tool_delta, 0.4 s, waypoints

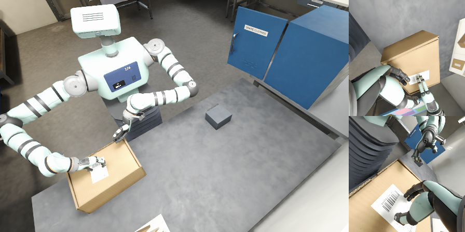R -434 783 311, 0 100 0, 89 0 45, 40, tips 12 13 104, 18 66 105, 3 66 106. L -332 697 415, -56 -2 -82, 18 -98 -10, 40, tips 13 -13 104, 18 -65 105, 4 -65 105. Base. Camera 925, -6 79 61, 100 7 0

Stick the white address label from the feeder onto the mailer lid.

R519500504500500500500t500499500i500500500m500500500 L499500499t500501500i500500500m500500500 B500500500
